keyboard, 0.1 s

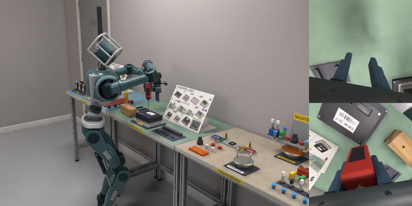R -51 637 2540, 1 100 0, -99 1 13, 42. L 23 776 2750, 1 100 -1, 22 -1 -98, 35. Base. Camera 880, 0 28 96, 100 0 0

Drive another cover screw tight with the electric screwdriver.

R> r8 x10
